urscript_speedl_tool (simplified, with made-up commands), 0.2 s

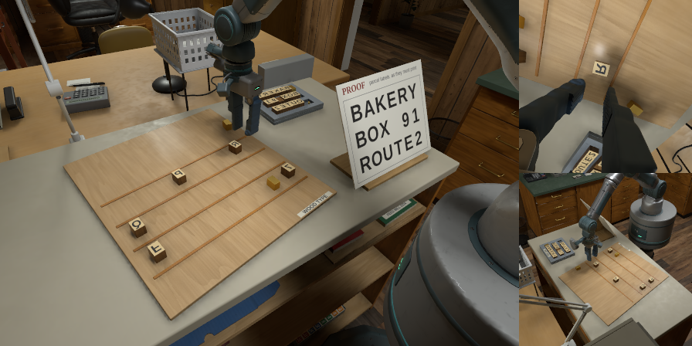R -39 447 703, 0 100 0, -75 0 66, 34. Base. Camera 514, 2 66 75, 100 -3 0

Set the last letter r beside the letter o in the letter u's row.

speedl(in_tool([0.103, -0.004, 0.033, -0.01, -0.01, -0.10]), a=5)
rq_move(160)
set_base([0.000, 0.000, 0.00])
